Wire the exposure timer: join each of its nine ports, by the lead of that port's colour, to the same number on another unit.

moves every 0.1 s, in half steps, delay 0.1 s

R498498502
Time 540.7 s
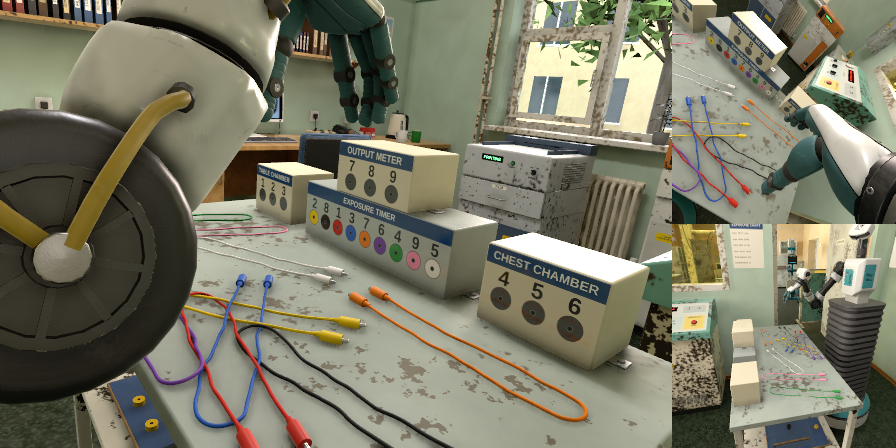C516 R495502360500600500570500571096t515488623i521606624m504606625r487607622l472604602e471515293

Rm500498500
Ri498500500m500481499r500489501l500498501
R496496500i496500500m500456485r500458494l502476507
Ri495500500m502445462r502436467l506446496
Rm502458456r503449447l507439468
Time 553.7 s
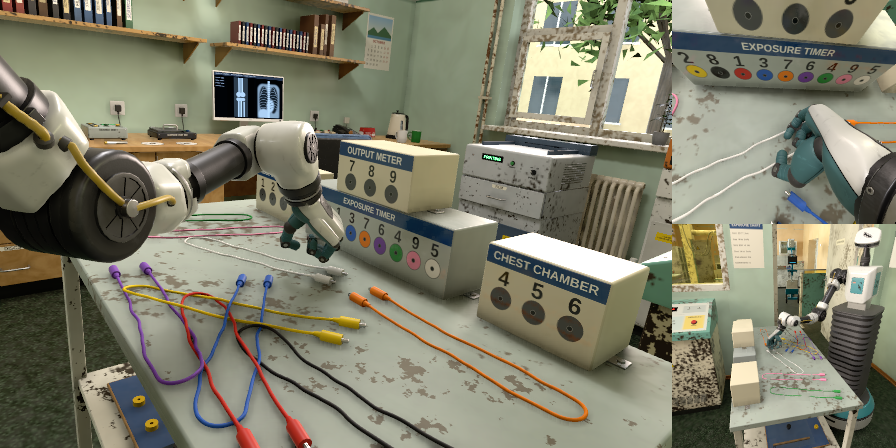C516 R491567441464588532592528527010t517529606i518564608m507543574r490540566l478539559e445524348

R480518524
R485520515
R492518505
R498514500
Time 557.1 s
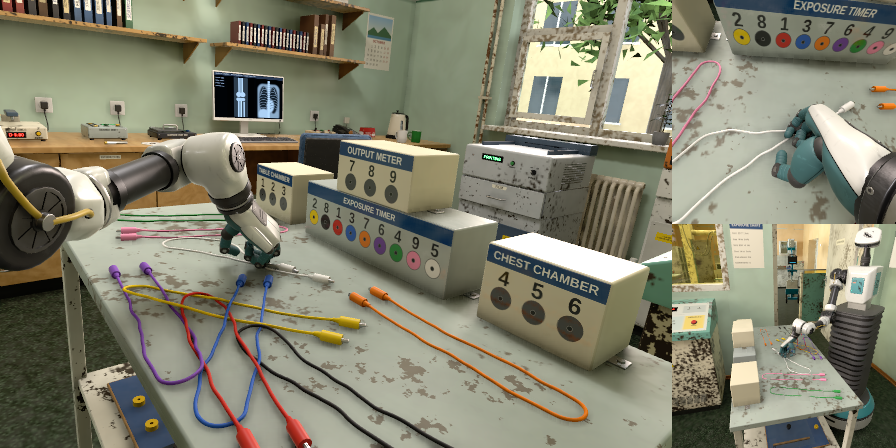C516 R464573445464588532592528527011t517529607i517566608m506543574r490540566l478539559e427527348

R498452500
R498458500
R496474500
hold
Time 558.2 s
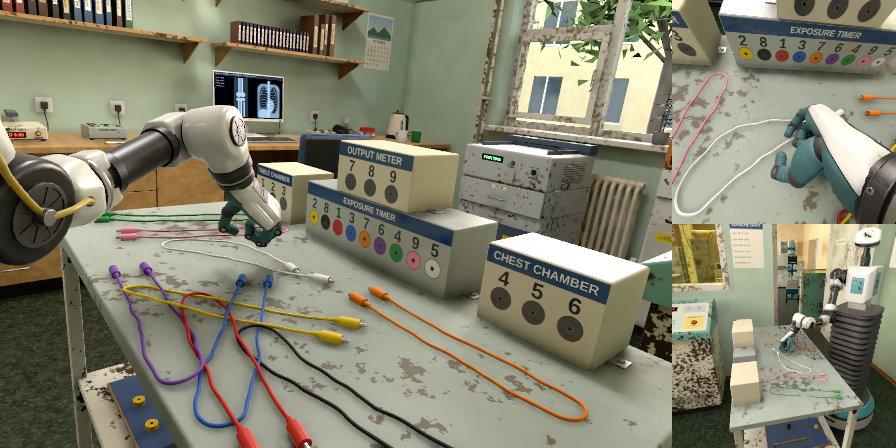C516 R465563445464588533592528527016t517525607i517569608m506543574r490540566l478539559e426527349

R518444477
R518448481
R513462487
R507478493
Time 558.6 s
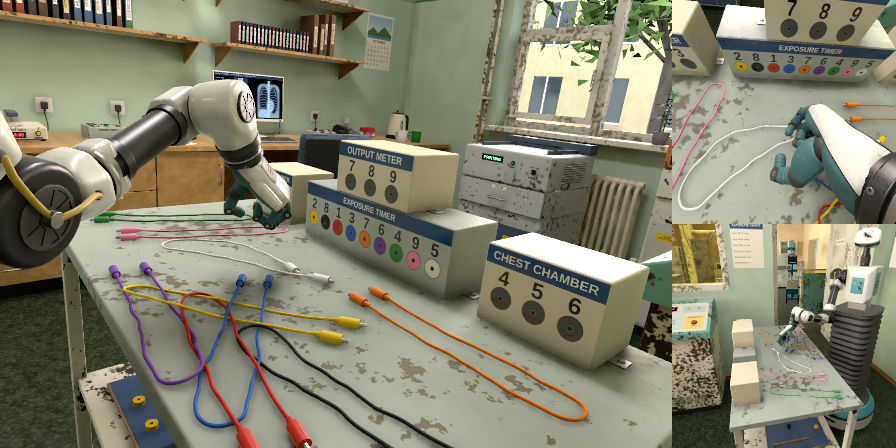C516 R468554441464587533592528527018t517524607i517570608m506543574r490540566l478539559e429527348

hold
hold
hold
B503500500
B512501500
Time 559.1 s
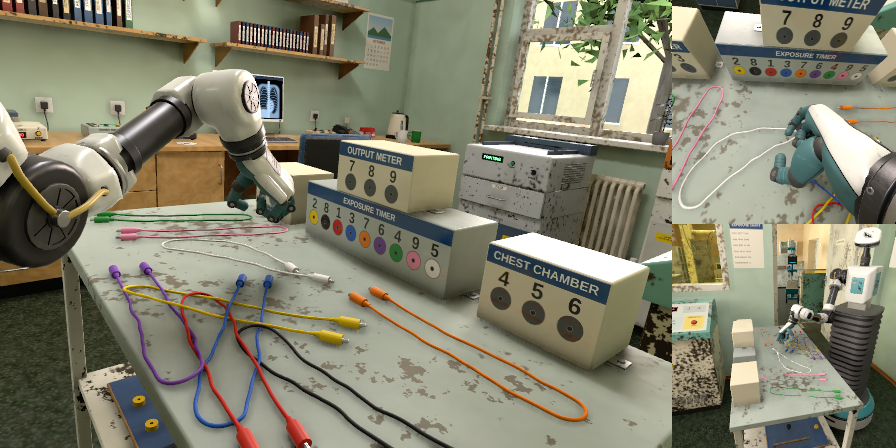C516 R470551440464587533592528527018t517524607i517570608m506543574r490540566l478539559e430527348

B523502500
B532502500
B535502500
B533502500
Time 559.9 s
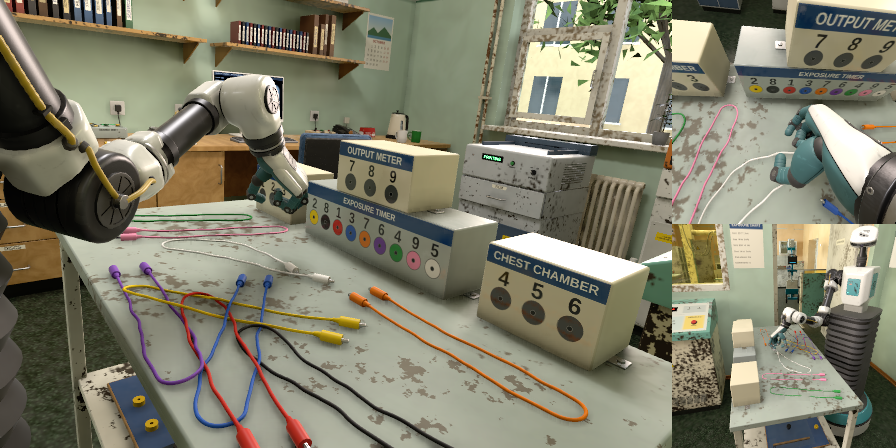C516 R474552459464588532592528527018t517524607i517570608m506543574r490540566l478539559e434527366

hold
hold
hold
hold
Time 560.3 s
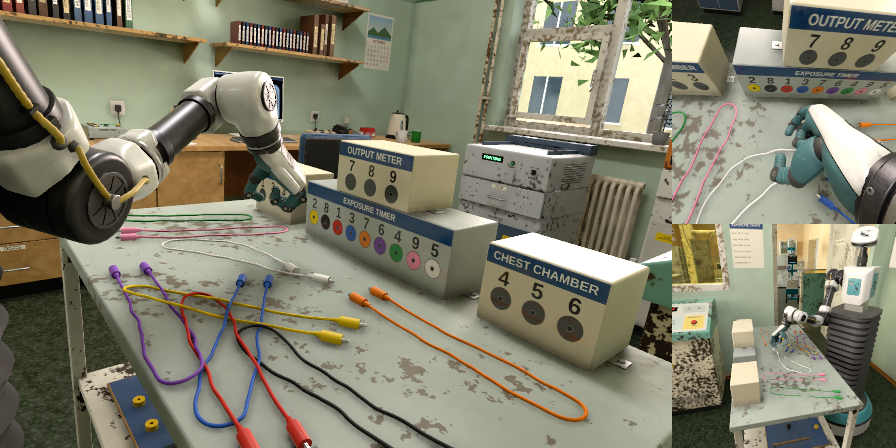C516 R474551457464587533592528527018t517524607i517570608m506543574r490540566l478539559e434527366

hold
R496494496
hold
hold
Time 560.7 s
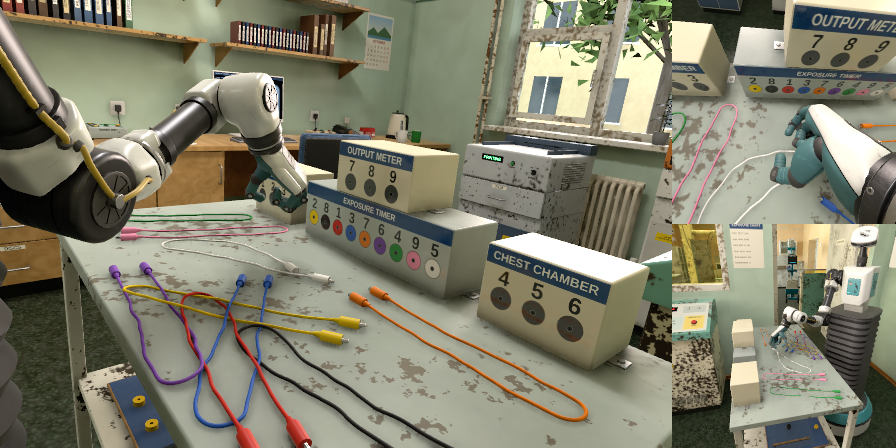C516 R474551458464587533592528527018t517524607i517570608m506543574r490540566l478539559e434527366

R503502488498514500500
R510506477496528500500
R513510467494544499500
R515510465492554497500
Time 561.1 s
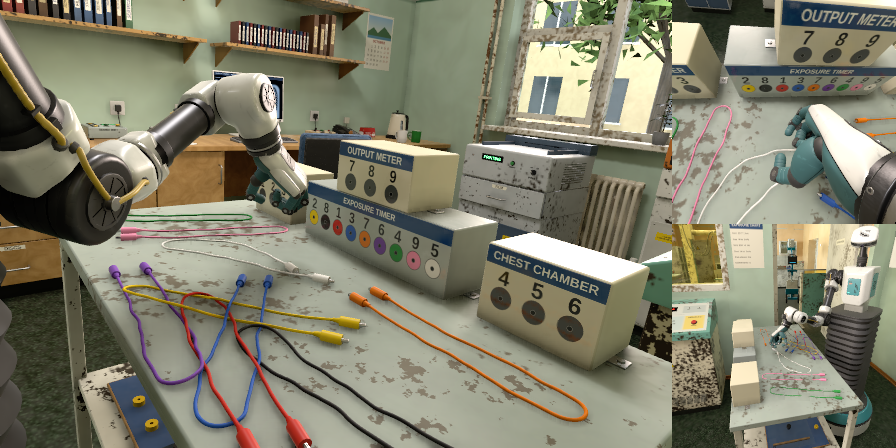C516 R475552456467588535594528518018t517524607i517570608m506543574r490540566l478539559e433527365

R515510461490564495500
R518508459491568493500
R518504455491572491500
R520502456491572489500
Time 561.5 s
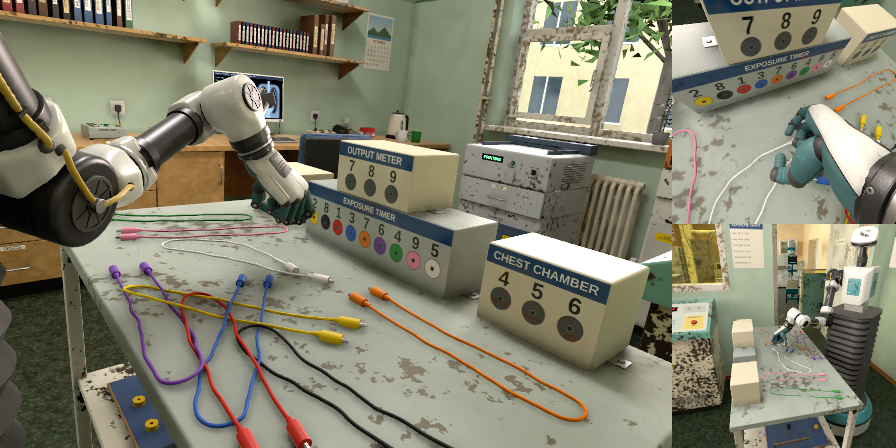C516 R479555448485591540594526477018t517524607i517570608m506543574r490540566l478539559e429527365

R520500454491572487500
R520500454491572485500
R518508453491570483500
R518518453492568481500
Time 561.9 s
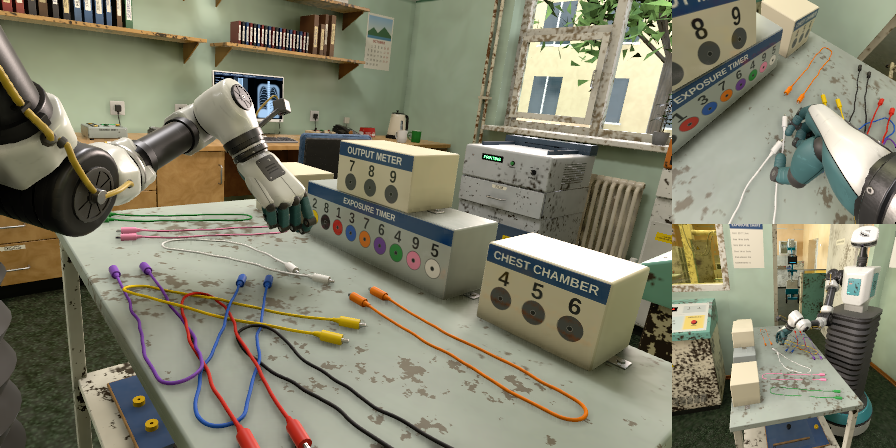C516 R485556439512593535573516433018t517524607i517570608m506543574r490540566l478539559e429525368

R516534457492562481500
R515542463492554481500
R511542471493542485500
R508532479495530490500
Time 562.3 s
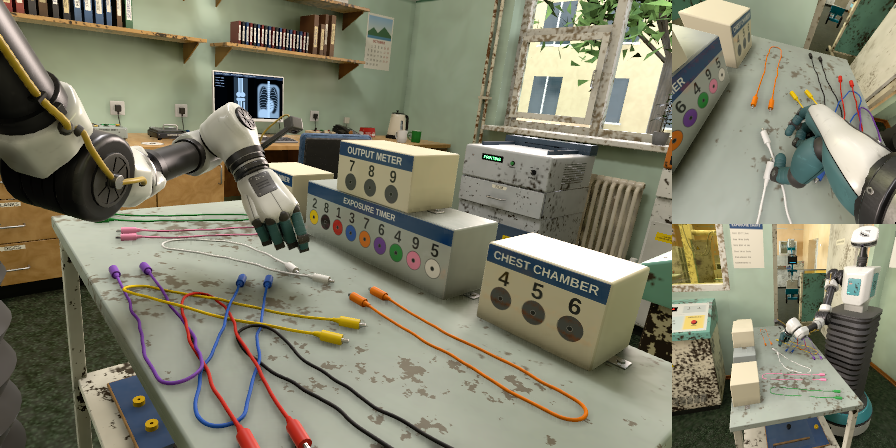C516 R489561431534592521543505410018t517524607i517570608m506543574r490540566l478539559e432522372

R503516488498516496500
hold
R496498498
hold
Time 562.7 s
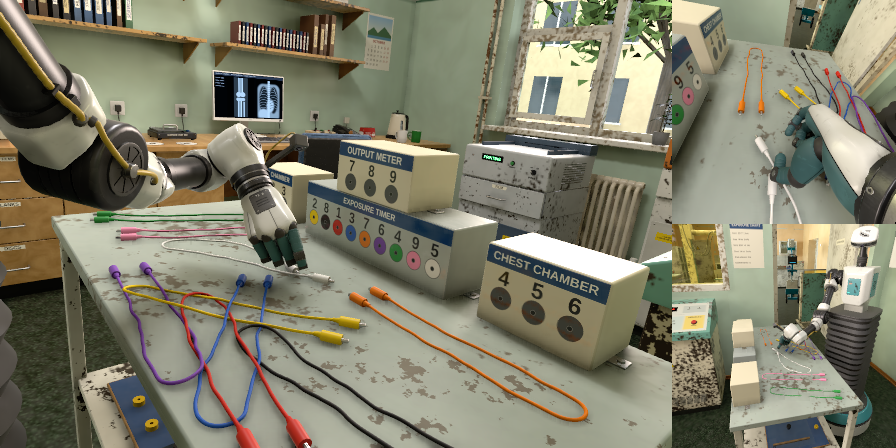C516 R491567427542590511526500403018t517524607i517570608m506543574r490540566l478539559e434520374

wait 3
R498498500
hold
R498496500
hold
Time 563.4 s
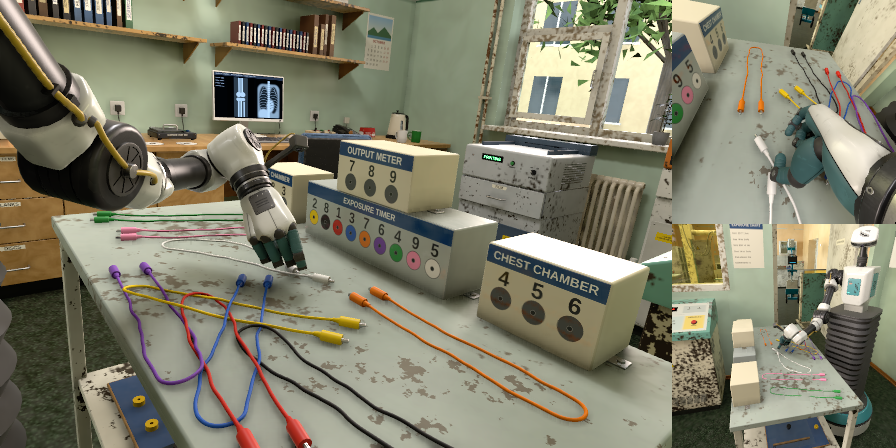C516 R491567427542590511526500403018t517524607i517570608m506543574r490540566l478539559e434520374

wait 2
R512504503
R528514506500502500500
R539520509
R537524509500502500500
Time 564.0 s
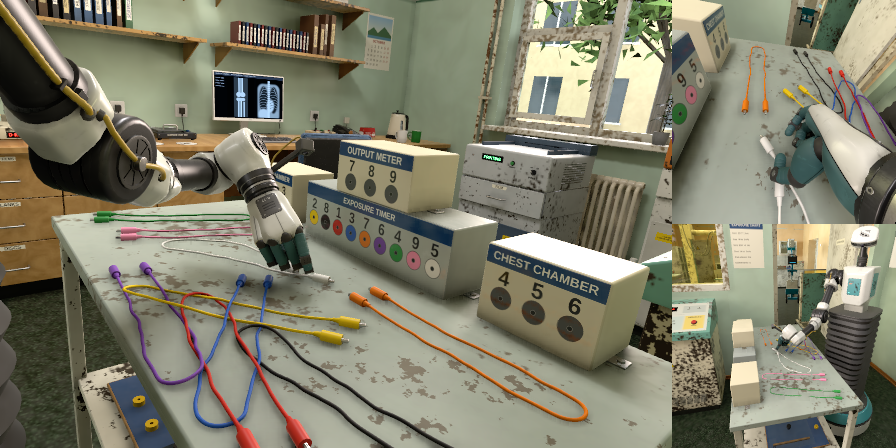C516 R493569428542590511525500403018t517524607i517570608m506543574r490540566l478539559e436519375

R528524506
R514524503500502500500
R506518501
R502512500
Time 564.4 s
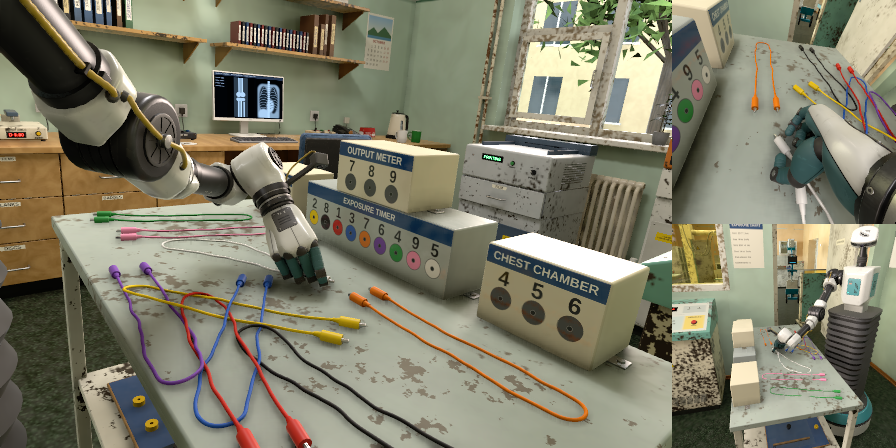C516 R500574430542590510524500403018t517524607i517570608m506543574r490540566l478539559e441513380

R500504498
hold
Ri499500500
Rt499500500
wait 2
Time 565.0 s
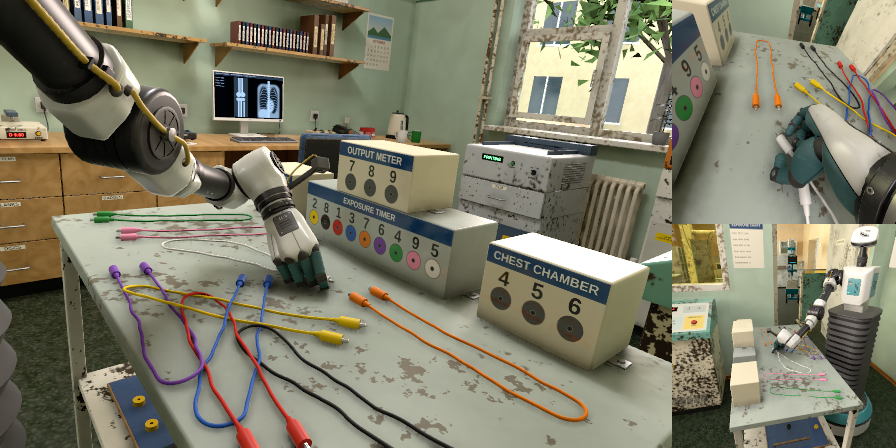C516 R500576430542590510524500403018t517523606i517570608m506543574r490540566l478539559e442512381

R498496498
hold
Rt499501500
hold
R496496498
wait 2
Rt501505500i501495500
hold
Ri501495500
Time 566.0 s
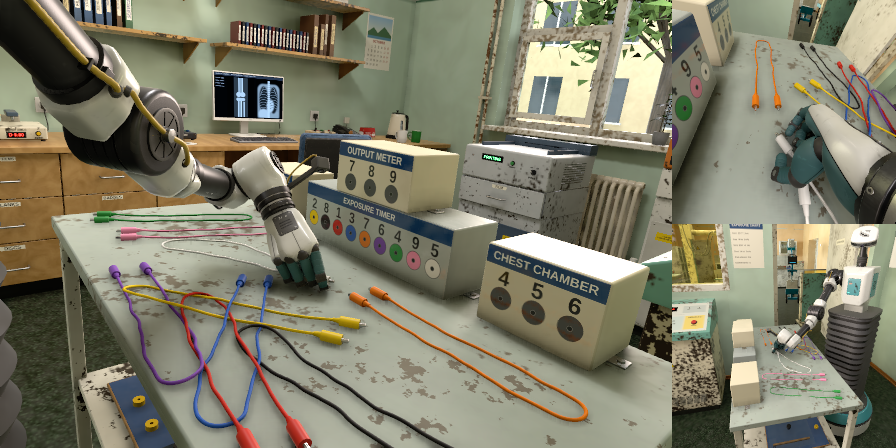C516 R500576430542590510524500403016t517525606i517569608m506543574r490540566l478539559e442512381

Ri500495500
Ri500495500
Rt500501500i500495500
Rt500503500i501495500
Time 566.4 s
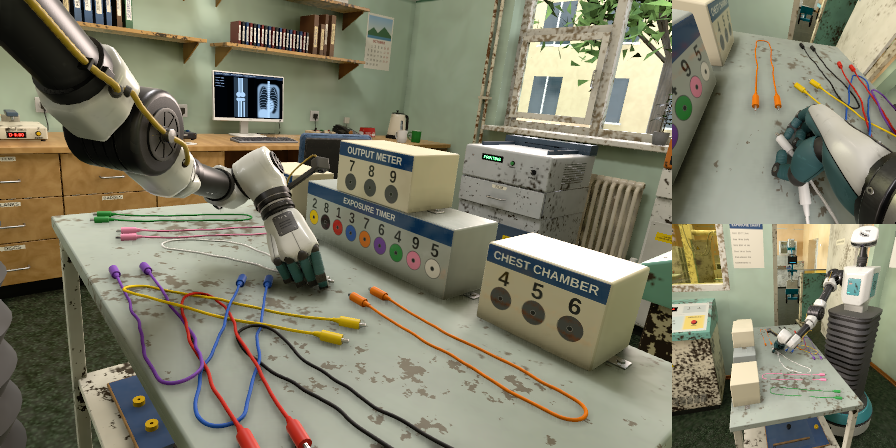C516 R500576430542590510524500403009t517529606i518563608m506543574r490540566l478539559e442512381

Rt500501500i500499499
Rt501509496i502491495m500500499r500500498l501501499
Rt502518491i503484489m500500497r500500497l501501498
Rt503523486i505479485l501501497
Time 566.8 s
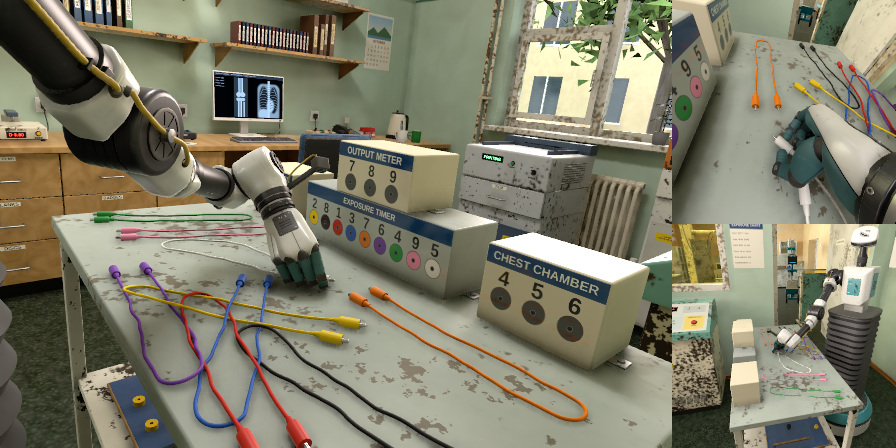C516 R500576430542590510524500403005t517531606i518559607m506543574r490540566l479539559e442512381

Rt503520488i504481486m500500497r500500497
Rt504522488i504478486m500500497r500500497l500500498
Rt504518491i504481489m500500497r500500497l500500498
Rt503513493i503485491m500500497r500500497l500500498
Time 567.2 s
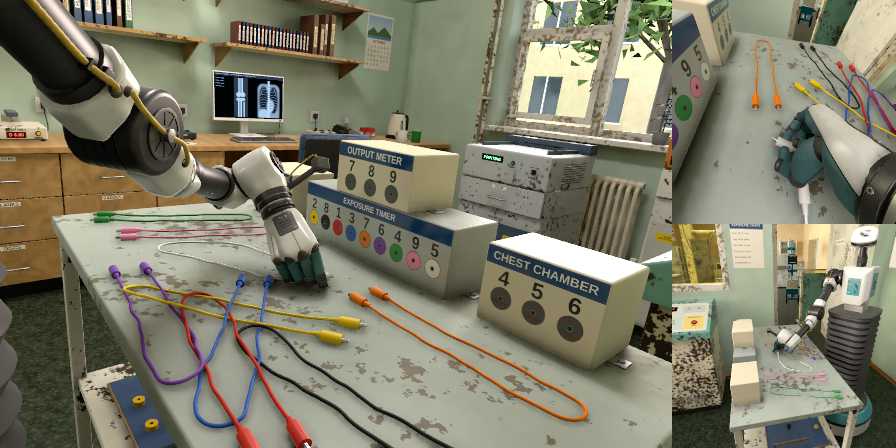C516 R500576430542590510524500403000t517535604i519557607m506543570r490540562l479540556e442512381

Rt503509495i503489493m500500497r500500497l500501498
Rt502508496i502489494m500500497l500501498
Rm500500497r500501497l500501498
hold
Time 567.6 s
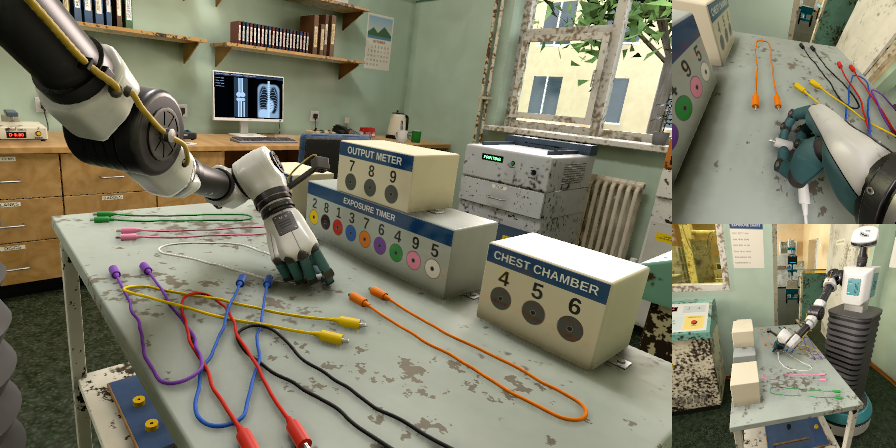C516 R500576430542590510524500403000t517535605i524557608m506543567r490540559l478540554e442512381

Rt503509495m500501498l500501498
hold
R498492498i502489493m500501498r500501499
R498472498502498498500
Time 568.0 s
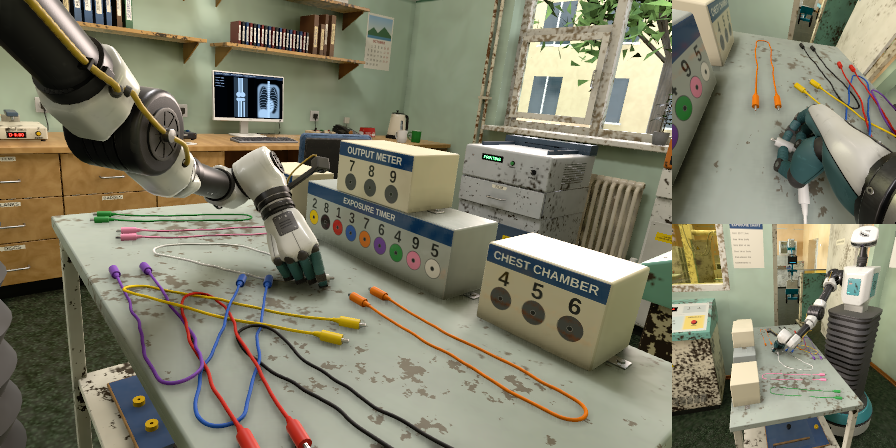C516 R500576430542590510524500403001t518535605i518557608m506544564r490541557l478542551e442512381

R500448496504498500500t502510495i503488492r499502499
R511430487506496503500
R526422472508492503500t501511495
R546428452510488503500t501512494i503487492
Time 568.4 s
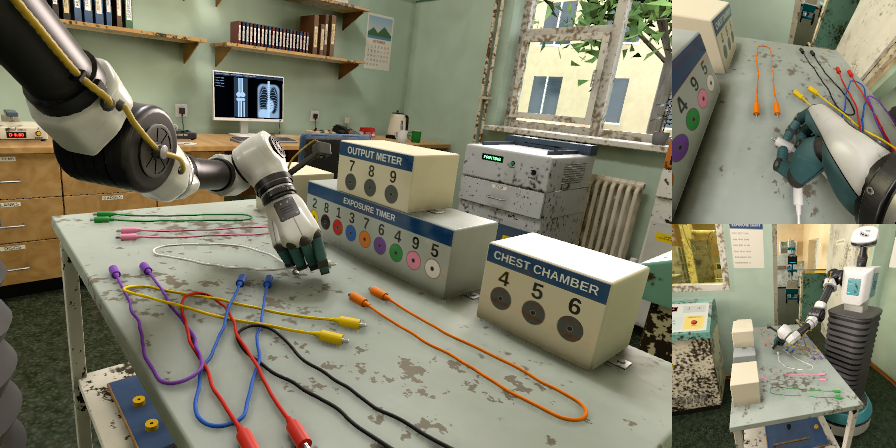C516 R501568429541590513525502403001t519535605i518557608m506545562r490542556l478542551e441517376

R566442431514486505500t502514493i504485490
R586458415515484507500t502518490i504482487
R594476406517482510500t503520488i505480485
R596488406517480510500
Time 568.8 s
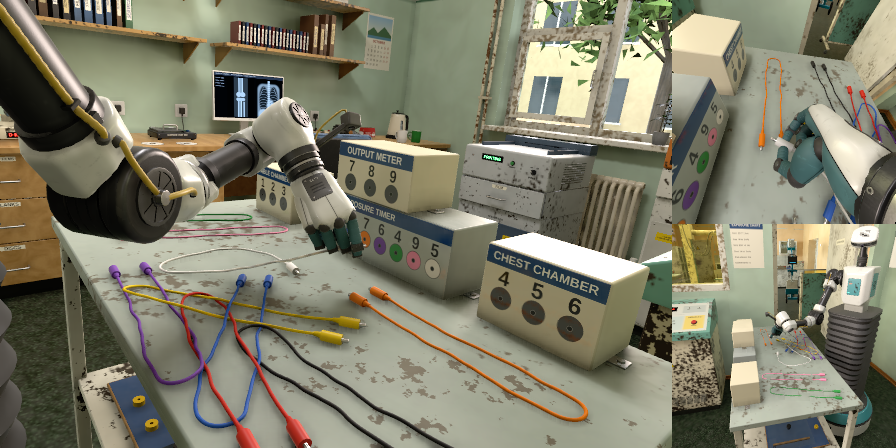C516 R511558419537590523533510406001t518535605i518557608m506545562r490543556l478542551e448527362

R597494404517480510500t503522487i505478484
R596496406517480511500
R594496408517480511500t503519489i504480486
R592498411517480511500t504523486i505478483
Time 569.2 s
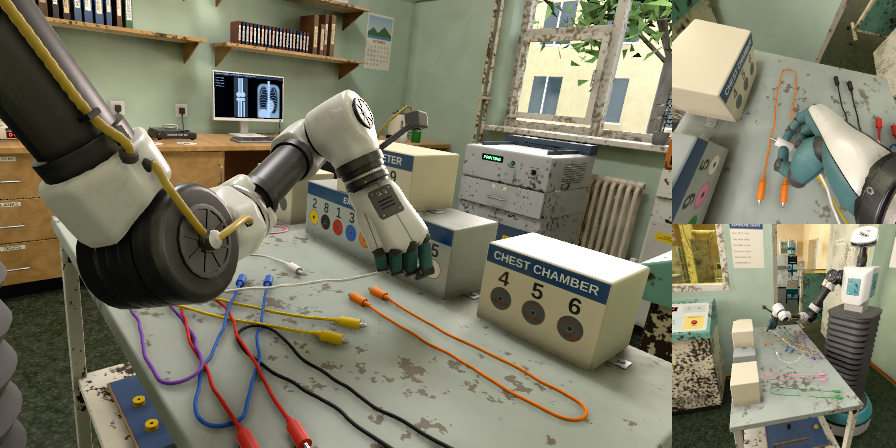C516 R533556399525588540545525415001t517535605i519557608m506545562r490543556l478542551e469530336

R593506418515480513500t504524485i505477482
R594518432513482513500
R583538471511488511500
R568552506507492507500
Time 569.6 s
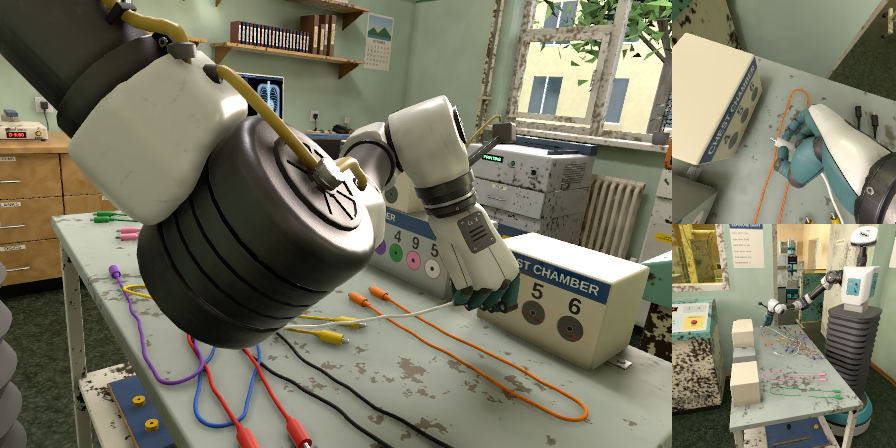C516 R551558383511585551554538425001t517535605i519557608m506545562r490543556l478542551e491514308

R544550526
R526536524500498500500
R509516515
Rt504523485
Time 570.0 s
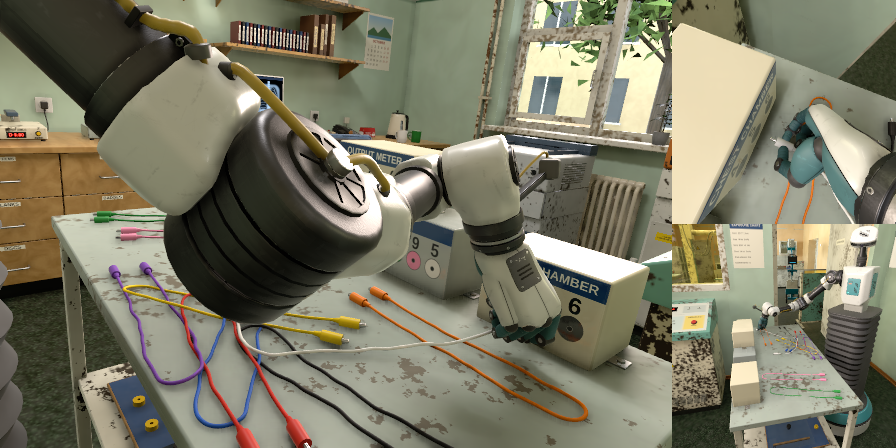C516 R562567385506584554555543428001t517535606i519557608m506545562r490543556l478542551e491516316

Rt503519489i504480486m500501500r500501499
R498498498t503515492i503484489m500501498l500501499
R498498500t502510496i502488493m500501499
hold
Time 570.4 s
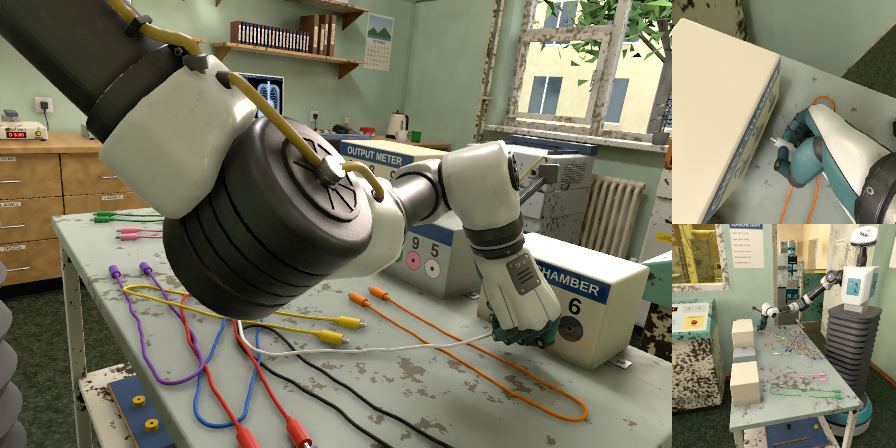C516 R563568386507584554555542428001t517535606i519557608m506545562r490543555l478542550e490517317

Rm500500501l501500500
Rt503511495i500487492l501499501
hold
hold
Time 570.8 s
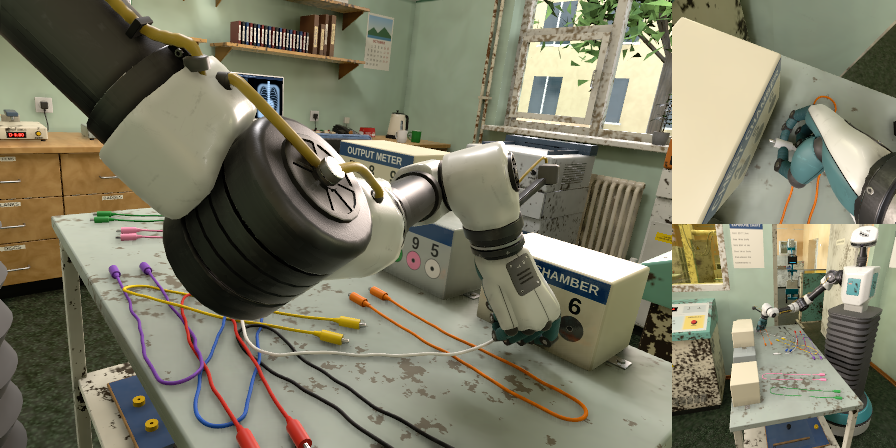C516 R563568386507584554555542428002t517534606i522556608m506546562r490543555l478543550e490517317

Rt503512494i503488493
hold
hold
R504496502500504500500
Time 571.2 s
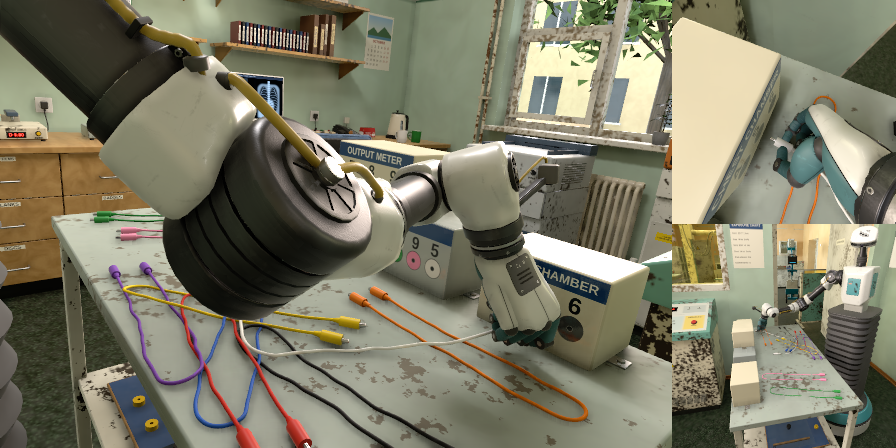C516 R563568386507584554555542428002t519534606i518557608m506546562r490543555l478542550e490517317

R510496505498510502500
R513496507498512504500
R511498507498512504500
R509496507
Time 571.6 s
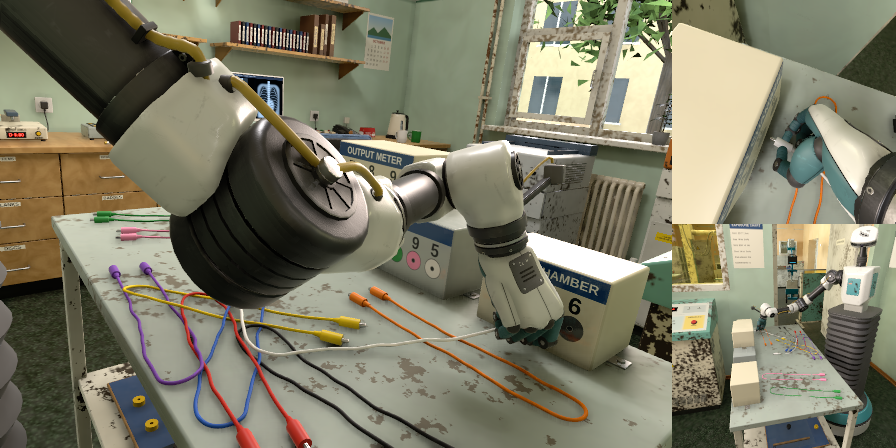C516 R564568386508584553552542426002t519534606i518557608m506546562r490543555l478542550e490517322

R507496507
R504492504
R502492502
R500490500
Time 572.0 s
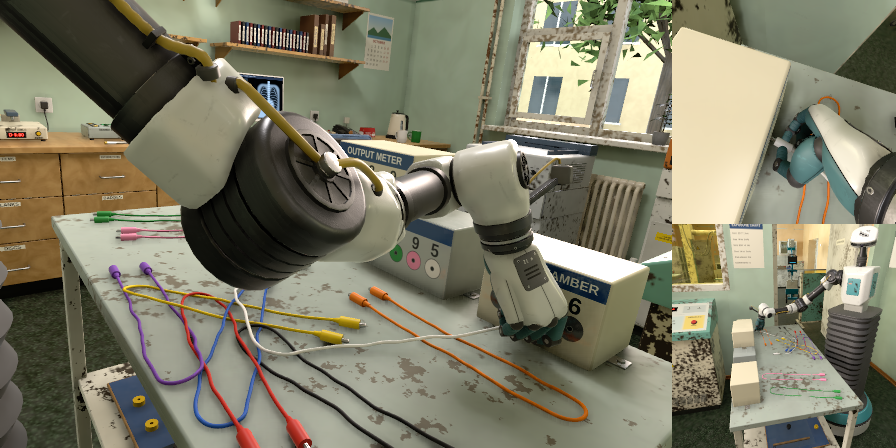C516 R567568388509585552548542423002t519534606i518557608m506546562r490543555l478542550e489516327

R500490500
R502492502t502514493i503486491m500499501r500500501
R504496502t502517491i504483488
R505494506t503519490i505481487
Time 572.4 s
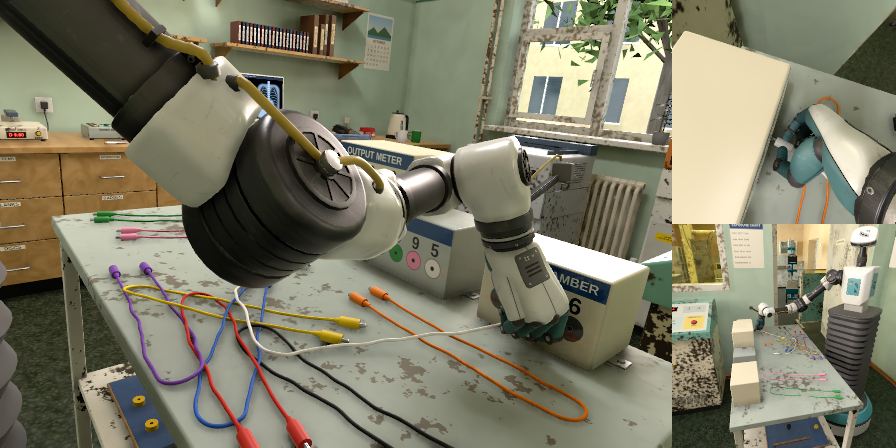C516 R567568388509585552548542423002t518534606i518557608m506545562r490543555l478542551e490516327

R507492509500498498500t504521488i505480485
R509492513t505523486i506478483
R513492515t505524485i506477481
R515490515
